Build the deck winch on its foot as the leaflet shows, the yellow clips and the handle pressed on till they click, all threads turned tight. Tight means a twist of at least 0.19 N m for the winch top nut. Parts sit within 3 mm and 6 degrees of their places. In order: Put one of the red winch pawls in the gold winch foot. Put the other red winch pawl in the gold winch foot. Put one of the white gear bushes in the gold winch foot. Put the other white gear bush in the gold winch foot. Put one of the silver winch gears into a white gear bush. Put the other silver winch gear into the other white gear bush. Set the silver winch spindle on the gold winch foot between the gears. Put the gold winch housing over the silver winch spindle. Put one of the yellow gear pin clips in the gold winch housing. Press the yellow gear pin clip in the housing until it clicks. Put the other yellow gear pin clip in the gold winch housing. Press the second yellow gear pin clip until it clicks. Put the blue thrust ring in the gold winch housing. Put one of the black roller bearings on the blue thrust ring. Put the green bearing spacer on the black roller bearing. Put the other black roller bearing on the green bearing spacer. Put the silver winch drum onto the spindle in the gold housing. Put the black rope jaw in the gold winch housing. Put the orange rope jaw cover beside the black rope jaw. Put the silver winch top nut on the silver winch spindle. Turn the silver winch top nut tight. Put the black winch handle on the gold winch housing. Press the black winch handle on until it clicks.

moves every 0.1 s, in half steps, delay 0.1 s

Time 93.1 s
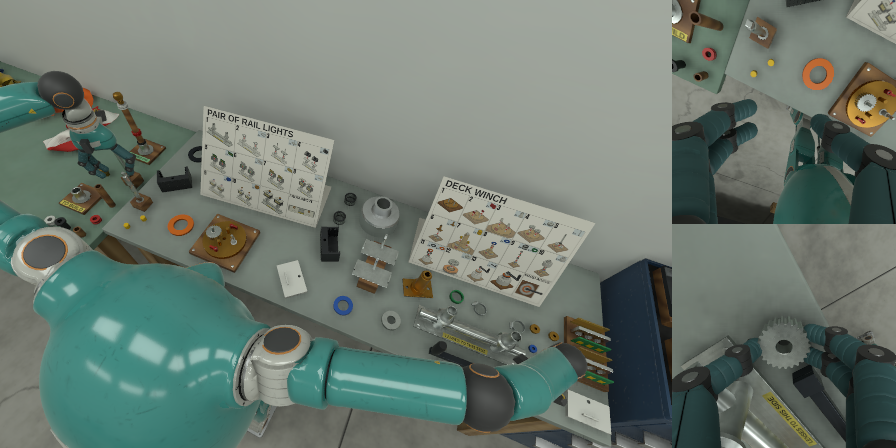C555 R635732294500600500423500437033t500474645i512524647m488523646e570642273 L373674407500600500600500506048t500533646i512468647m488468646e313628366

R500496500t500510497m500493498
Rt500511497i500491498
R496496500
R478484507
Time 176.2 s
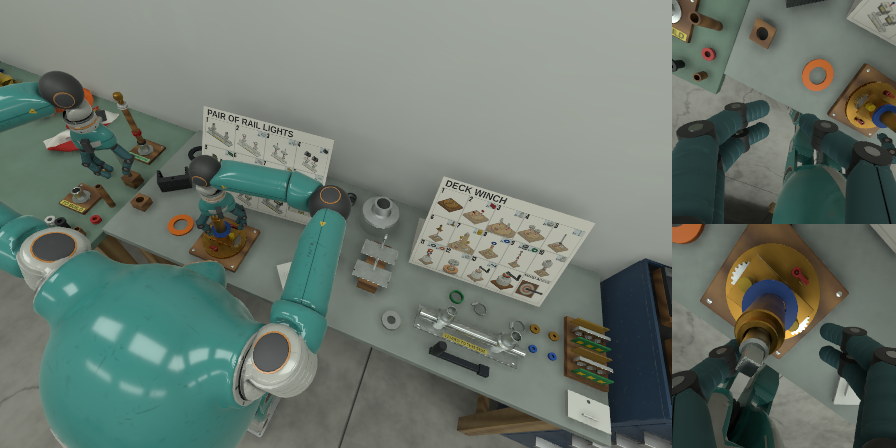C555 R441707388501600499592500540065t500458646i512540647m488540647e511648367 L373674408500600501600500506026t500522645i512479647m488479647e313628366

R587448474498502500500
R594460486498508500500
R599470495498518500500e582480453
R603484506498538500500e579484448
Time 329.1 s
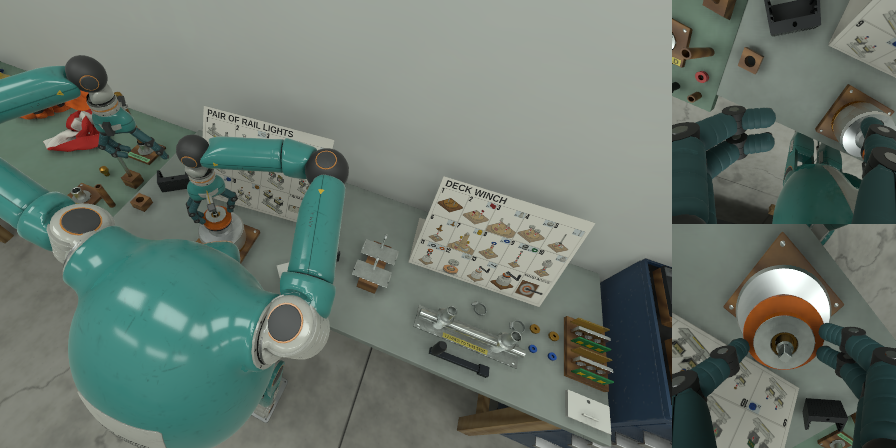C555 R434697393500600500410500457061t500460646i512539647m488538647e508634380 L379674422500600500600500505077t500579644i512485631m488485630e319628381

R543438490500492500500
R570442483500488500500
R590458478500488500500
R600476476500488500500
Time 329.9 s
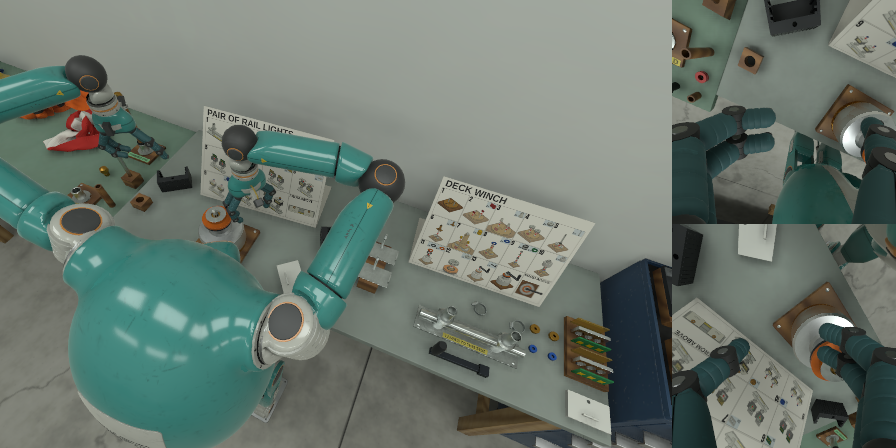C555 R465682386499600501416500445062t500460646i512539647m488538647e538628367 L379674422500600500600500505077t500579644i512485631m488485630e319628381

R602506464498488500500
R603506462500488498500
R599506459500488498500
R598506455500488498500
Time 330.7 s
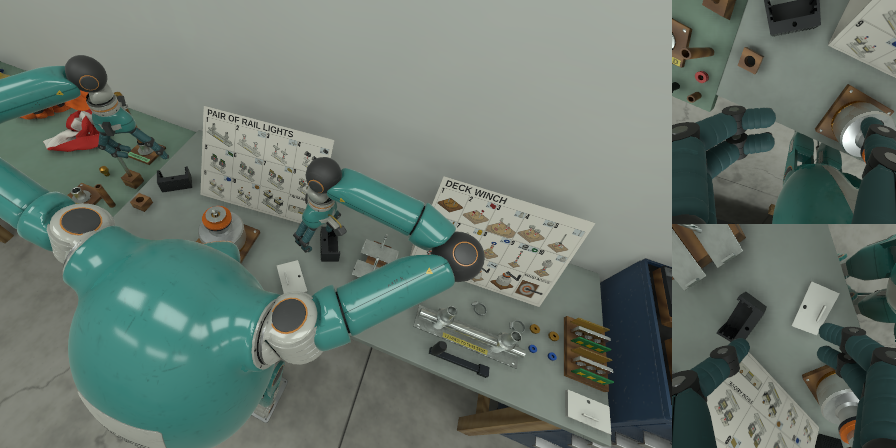C555 R508685369499600500428500431062t500460646i512539647m488538647e571634327 L379674422500600500600500505077t500579644i512485631m488485630e319628381

R593508440500486500500
R591508440498486500500
R589510439498488498500
R589510439500488498500
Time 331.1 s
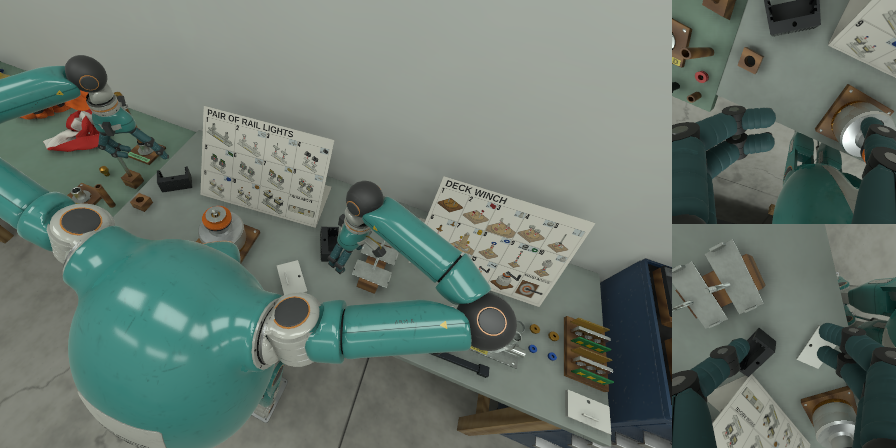C555 R528687356499600500435499424062t500460646i512539647m488538647e574633297 L379674422500600500600500505077t500579644i512485631m488485630e319628381

R591512440500488498500
R593514440500488498500e448472395
R591516440498486498500e451478414
R590516442498486498500e454482430
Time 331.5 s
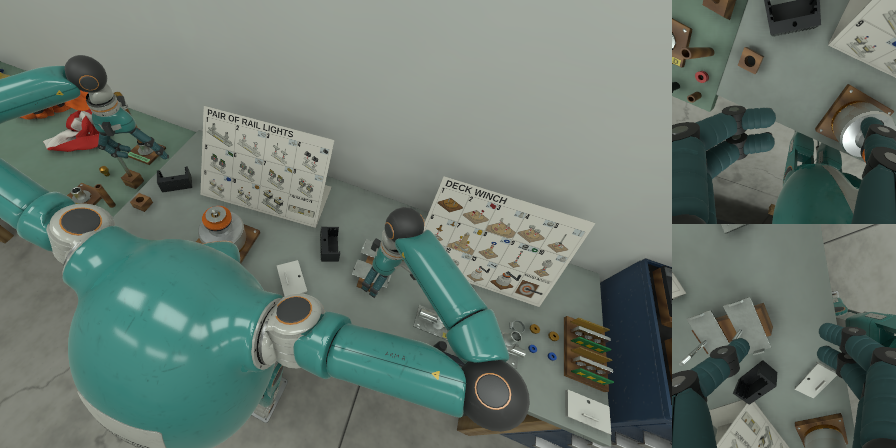C555 R547690343499600500441500419062t500460646i512539647m488538647e565626270 L379674422500600500600500505077t500579644i512485631m488485630e319628381

R590518442498486498500e457484445
R592520444500486500500e463490457
R592522444500488500500e471492468
R592522444500488498500e480496478
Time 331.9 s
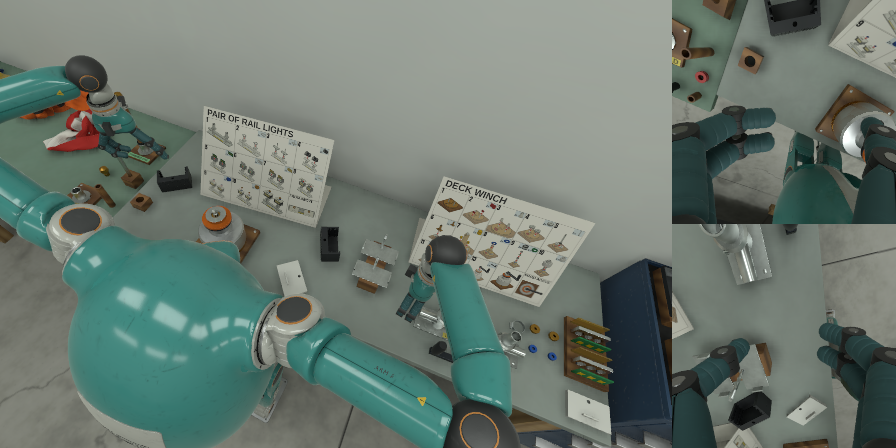C555 R566694331499600500450500414062t500460646i512539647m488538647e556623258 L379674422500600500600500505077t500579644i512485631m488485630e319628381

R589524445498486498500
R589528447498486498500
R589534447498488498500
R587538449500488498500
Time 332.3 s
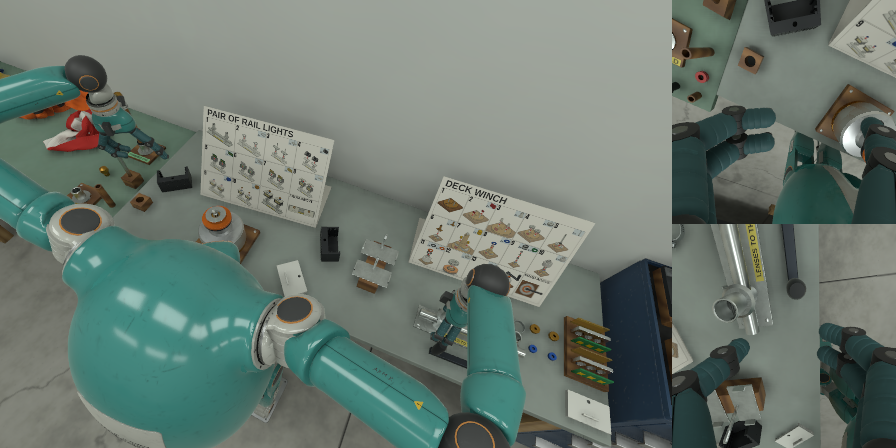C555 R586699319499600500458500409062t500460646i512539647m488538647e553622255 L379674422500600500600500505077t500579644i512485631m488485630e319628381

R582548452500490500500
R577558455500492500500e523518519
R566570461e527522521
R550576471498498498500
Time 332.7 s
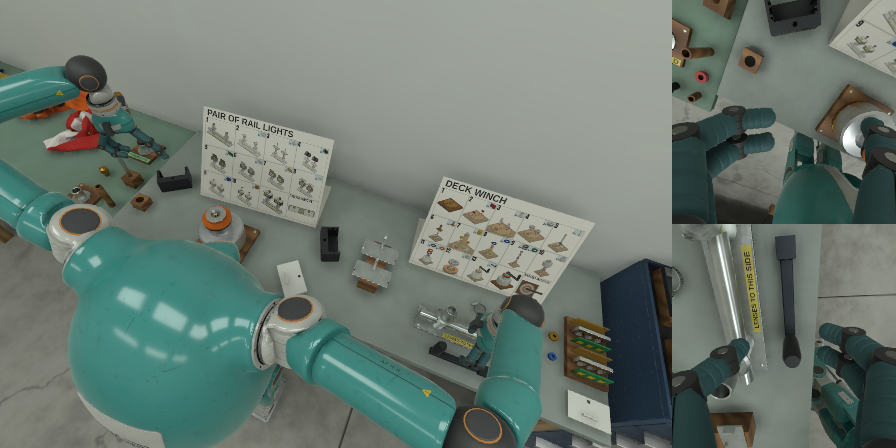C555 R604709309498600500464500407062t500460646i512539647m488538647e556624258 L379674422500600500600500505077t500579644i512485631m488485630e319628381

R530570483
R514558492
R505532497
hold
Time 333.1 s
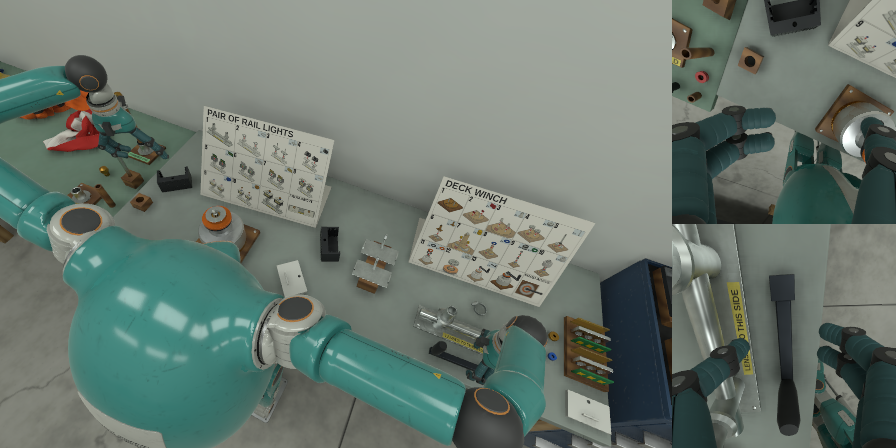C555 R611724305499600500465499406062t500460646i512539647m488538647e562628263 L379674422500600500600500505077t500579644i512485631m488485630e319628381

R500500500
hold
Rt500504500i500496500m500496500
R498502502t500512500i500488500m500488500
R497506504t500512500i500488500m500488500
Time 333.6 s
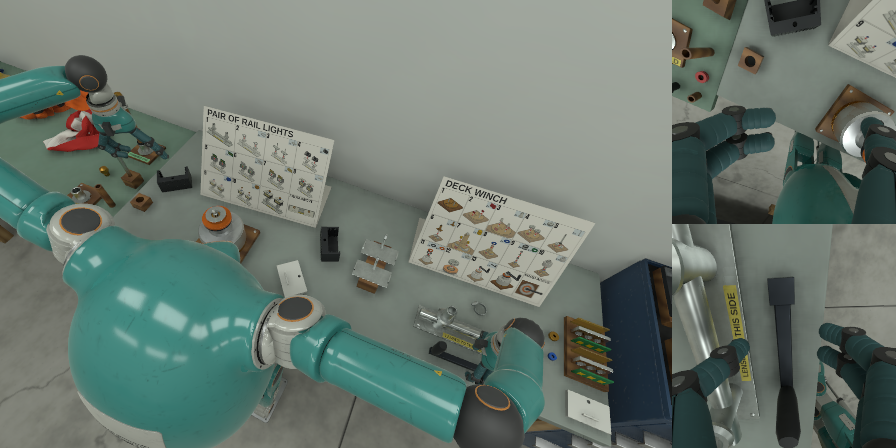C555 R611726305499600500465499406061t500460646i512538647m488538647e562628264 L379674422500600500600500505077t500579644i512485631m488485630e319628381

R496508501t500512500i500488500m500488500
R496508501t500503499i500498499m500497499
R496508501t500512497i500491498m500491498
R496508501t500503500i500498500m500498500
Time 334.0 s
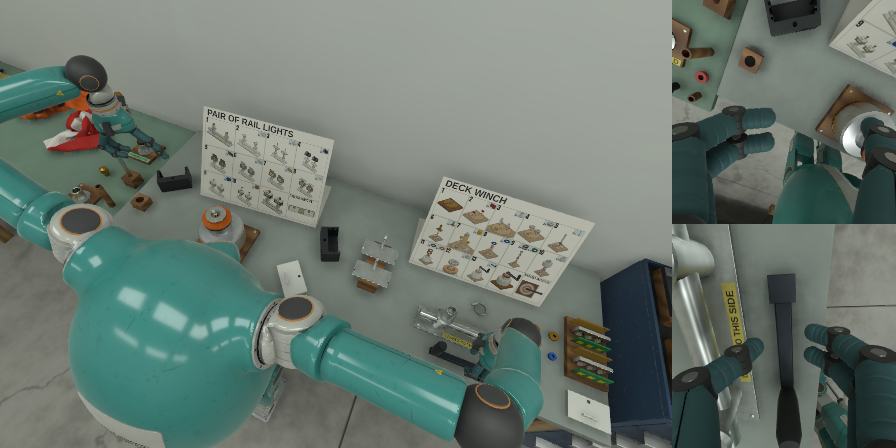C555 R611727305499600500465500406035t500473646i512526647m488525647e563628264 L379674422500600500600500505077t500579644i512485631m488485630e319628381

R496508501t500510497i500492498m500492498
R496510501500500498500t500499501i500499501m500499501
R498524502t500506499i500496499m500495499
R498534500t500513496i500490498m500490497
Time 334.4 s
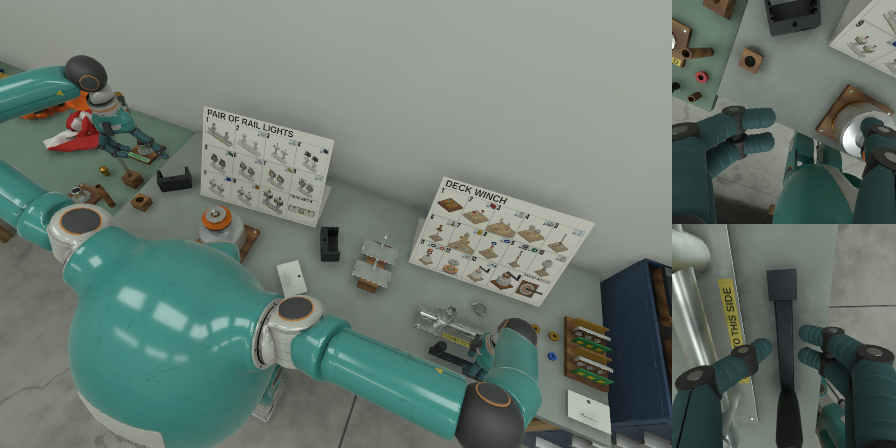C555 R610729305500600500465500406022t500481644i512520645m488520645e563628264 L379674422500600500600500505077t500579644i512485631m488485630e319628381

R500534502t500501500i500499500m500499500
R500526500t500494502i500503501m500504501
R500514500t500489504i500506502m500507503
Rt500491503m500505502
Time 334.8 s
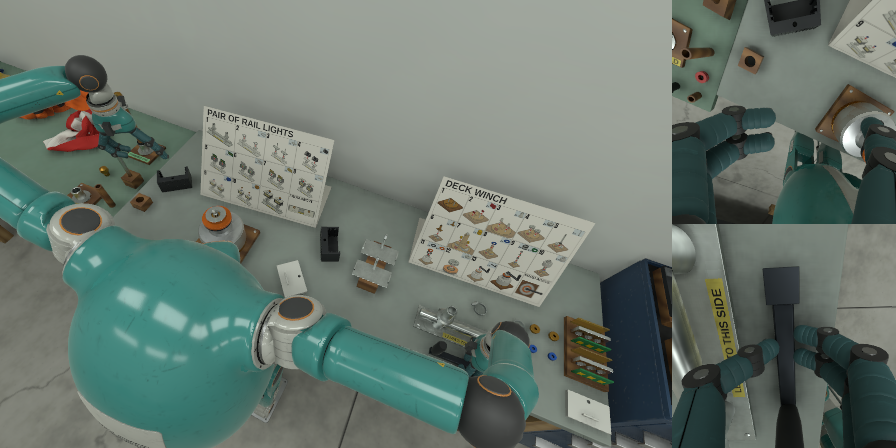C555 R610735305500600500465500406016t500484643i512518645m488517645e565630267 L379674422500600500600500505077t500579644i512485631m488485630e319628381

Rt500497501m500502501
R500502500t500498501m500502501
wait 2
R500500500t500498500
Rm500502501
hold
Rt500501500m500502501
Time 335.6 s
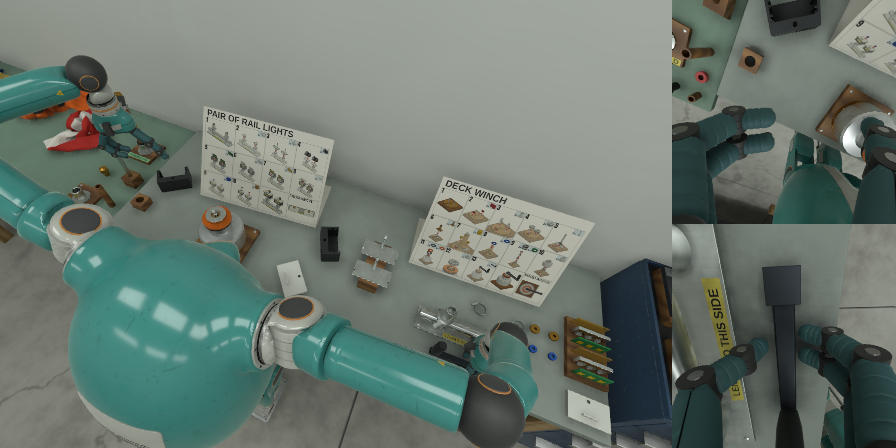C555 R610736306500600500465500406027t500477646i512521646m488521647e565630267 L379674422500600500600500505077t500579644i512485631m488485630e319628381

hold
Rt500504500i500496500m500497500
Rt500505500m500495500
Rt500505500i500496500m500494500
Rt500505500i500496500m500494500
Rt500505500i500496500m500494500
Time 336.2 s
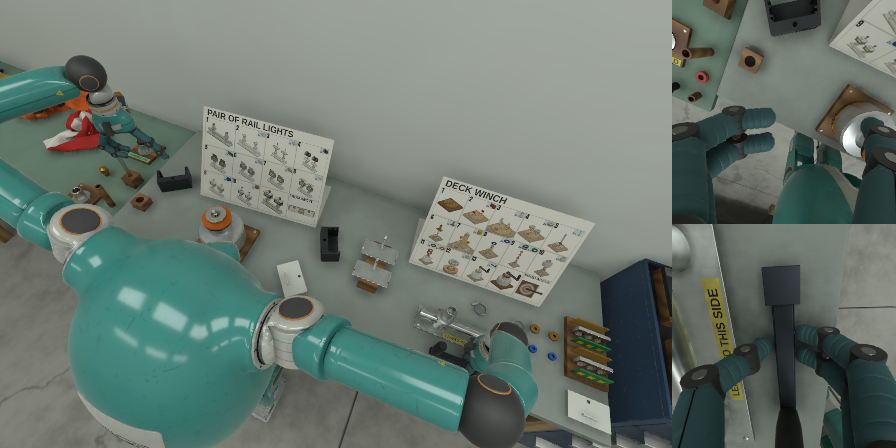C555 R609736305500600500465500406019t500482646i512518646m488517647e565630267 L379674422500600500600500505077t500579644i512485631m488485630e319628381

Rt500501500i500496500m500499500
Rt500505498i500497499m500496498
Rt500515493i500490496m500488495
Rt500524488i500483493m500481492
Rt500526486i500481491m500479491
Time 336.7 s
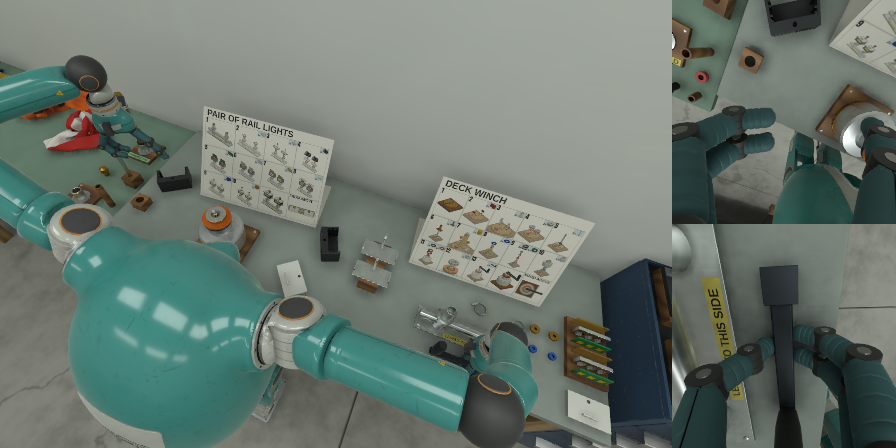C555 R610736306500600500465500406014t500484645i512515646m488515647e565630267 L379674422500600500600500505077t500579644i512485631m488485630e319628381

R500498500t500525487
R500484500
R500468498
R500474498
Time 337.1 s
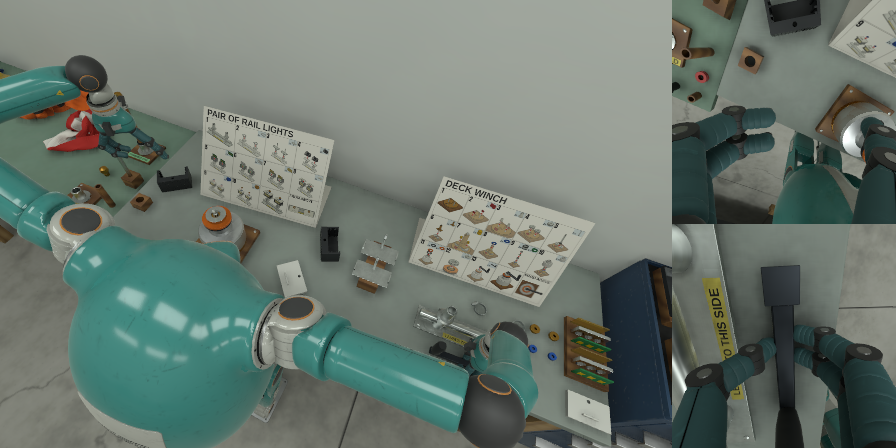C555 R610735306500600500465500406012t500486645i512514646m488514646e565630267 L379674422500600500600500505077t500579644i512485631m488485630e319628381

hold
R500498502
hold
R498496502
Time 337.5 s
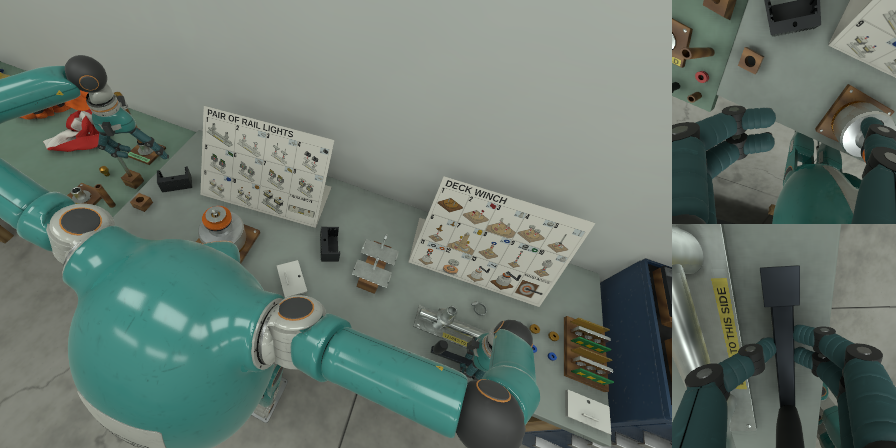C555 R610731305500600500465500406012t500485645i512514646m488514647e563629265 L379674422500600500600500505077t500579644i512485631m488485630e319628381

R491476502
R480452507502500500500
R456434516e469484460
R434432524
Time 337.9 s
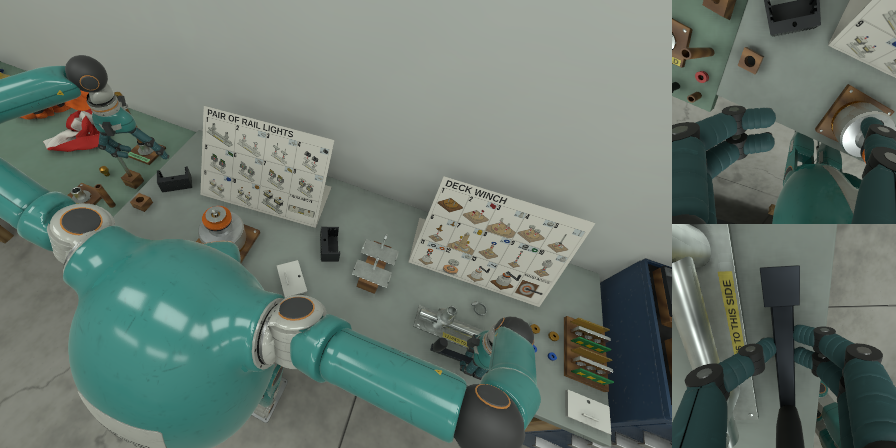C555 R608726306500600500465500406012t500485645i512514646m488514647e561627263 L379674422500600500600500505077t500579644i512485631m488485630e319628381

R423436530
R417446533500498502500
R411452540500484502500
R410458544500466502500e486498485
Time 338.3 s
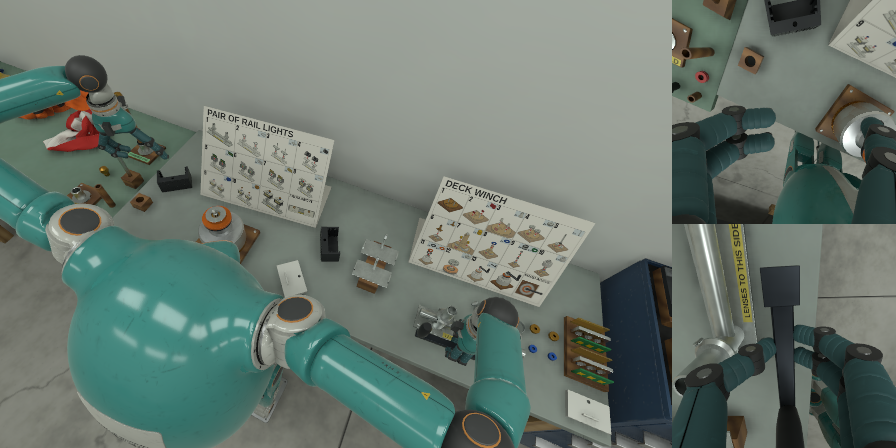C555 R592713312501600500466501406012t500486645i512514646m488514647e554623255 L379674422500600500600500505077t500579644i512485631m488485630e319628381

R412464549500450502500e497506493
R412470555499440504500e509510506
R412476559497436504500e523512520
R411478561499434504500
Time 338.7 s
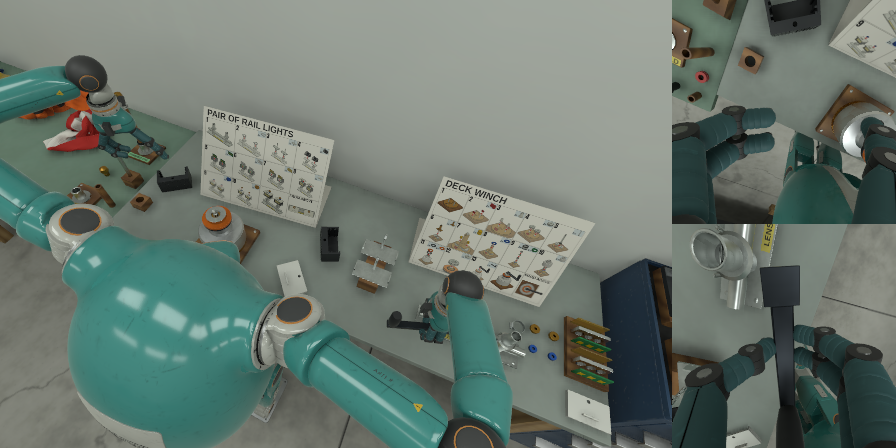C555 R573705322500600500499500400012t500486645i512514646m488514647e553623254 L379674422500600500600500505077t500579644i512485631m488485630e319628381

R413480563499434504500
R413484565498436502500
R414486567498436502500
R416486568499434504500
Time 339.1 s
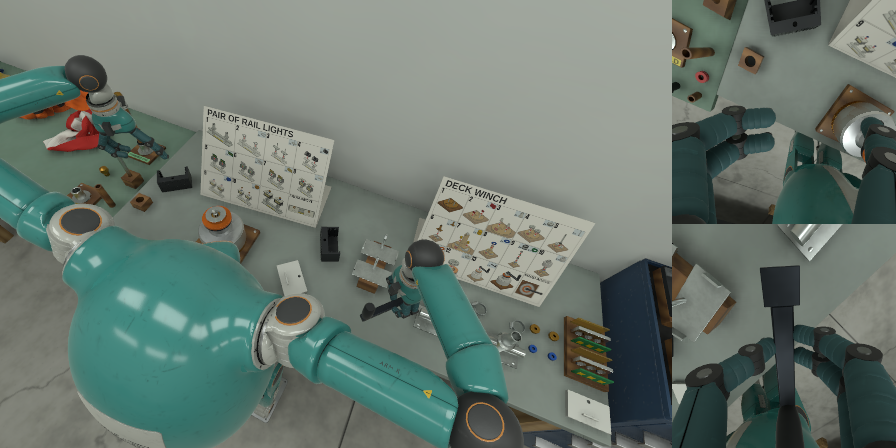C555 R554700335500600498546499411012t500486645i512514646m488514647e561626263 L379674422500600500600500505077t500579644i512485631m488485630e319628381

R416486568499434504500
R414488567498436502500
R414490569498436500500e536524637
R414488569498436502500
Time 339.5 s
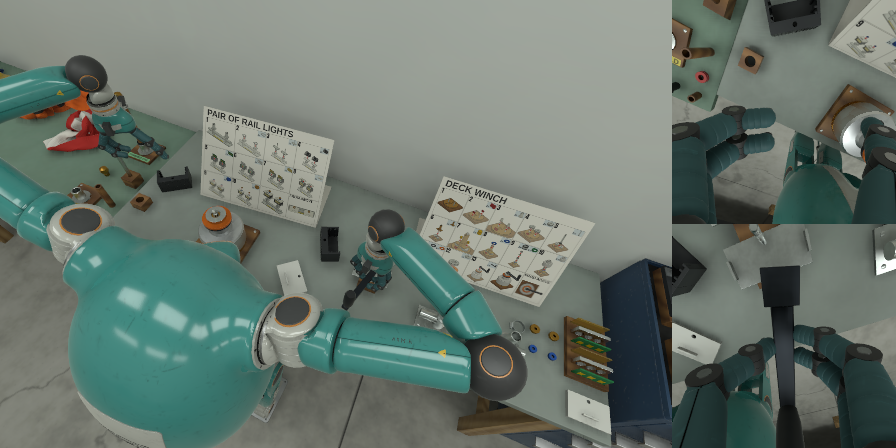C555 R536698349500600497582498443012t500486645i512514646m488514647e572631286 L379674422500600500600500505077t500579644i512485631m488485630e319628381

R414488567498436502500
R413488565498436500500
R411488563500434500500
R407488560498434500500e461508635
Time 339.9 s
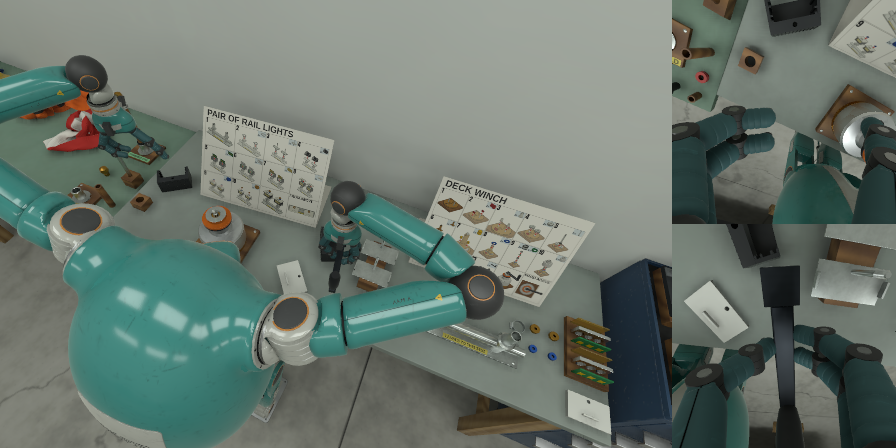C555 R518695364502600496599497488012t500486645i512514646m488514647e574636318 L379674422500600500600500505077t500579644i512485631m488485630e319628381

R407490554498436500500e446502626
R403490549498436500500e438500617
R400490545500434500500e429502609
R399490540500434500500e421500599
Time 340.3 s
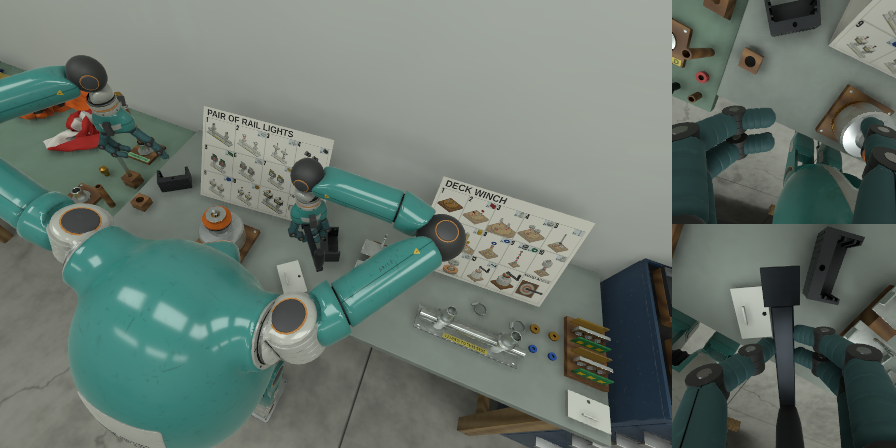C555 R498693376505600496593497536012t500486645i512514646m488514647e563637346 L379674422500600500600500505077t500579644i512485631m488485630e319628381

R398490536500436498500
R396490532500436498500
R396490525500434498500
R394490521500438500500
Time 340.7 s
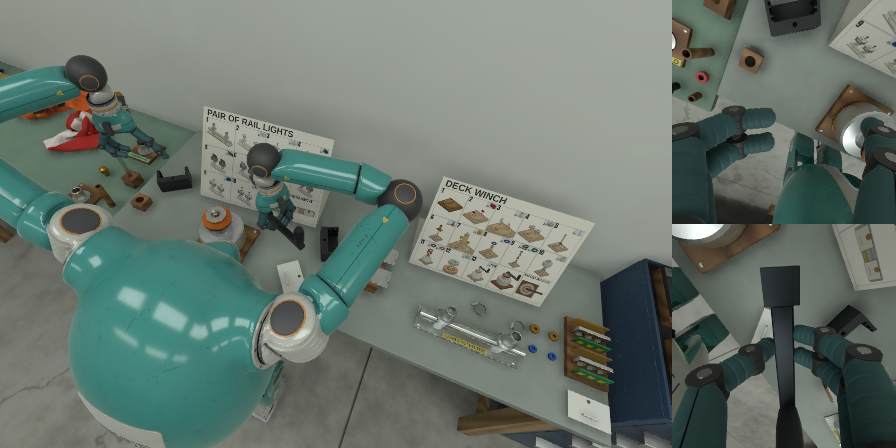C555 R476691384508600499565496575012t500486645i512514646m488514647e544637366 L379674422500600500600500505077t500579644i512485631m488485630e319628381

R397492516500456500500
R402492512500474500500
R419492507500488500500
R440494505
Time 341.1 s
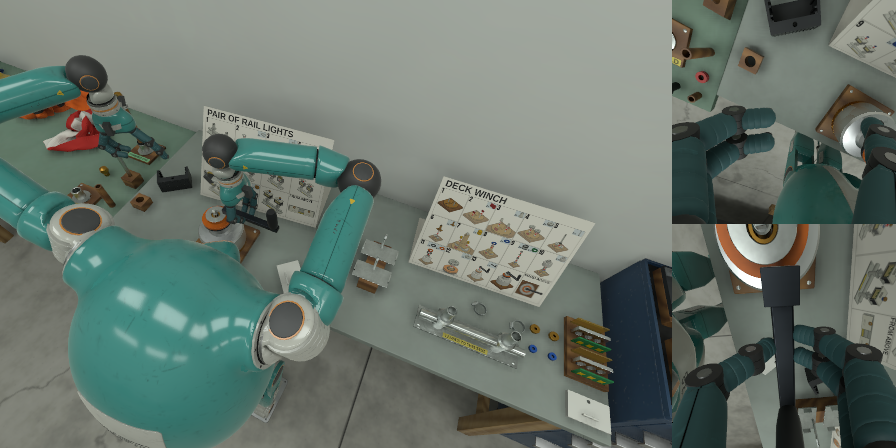C555 R454689387508600501536496593012t500486645i512514646m488514647e523636377 L379674422500600500600500505077t500579644i512485631m488485630e319628381

R467498502
Rt500524488m500479490
hold
hold
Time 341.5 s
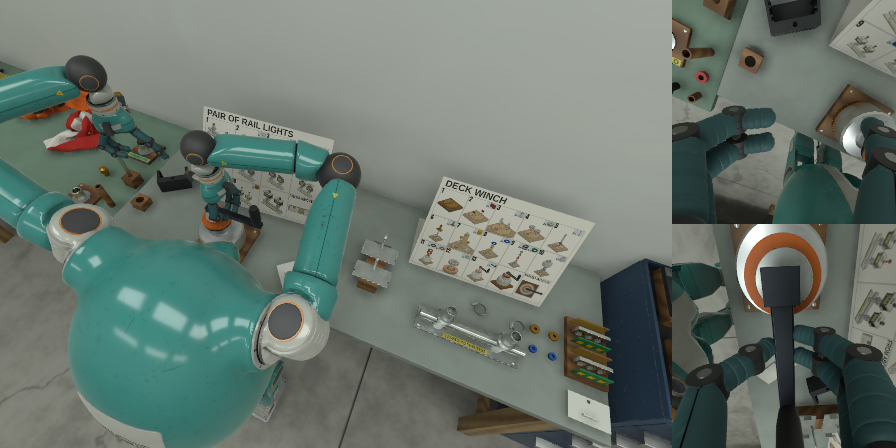C555 R445688388508600501535496594012t500485645i512514646m488514647e515635379 L379674422500600500600500505077t500579644i512485631m488485630e319628381

R504502503501500506500
R505504505502500511500
R506502503
R502500502502500502500
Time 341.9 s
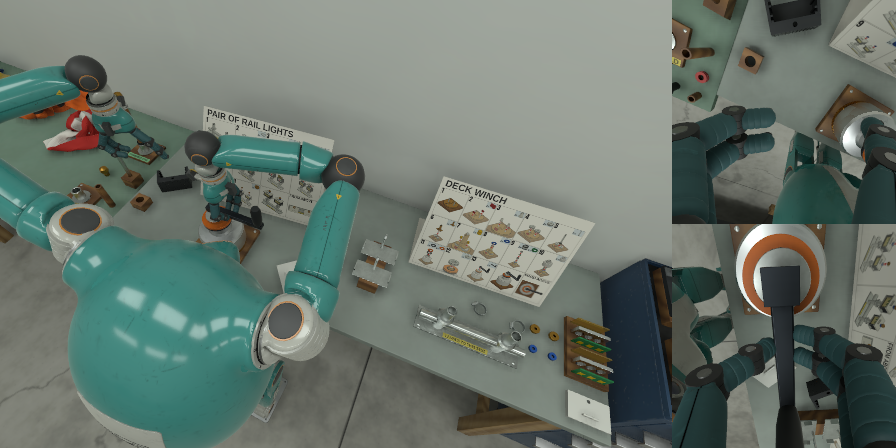C555 R446689388504600502535497594012t500485645i512514646m488514646e518637379 L379674422500600500600500505077t500579644i512485631m488485630e319628381

R500498500
hold
R500500500
R500504502498500500500
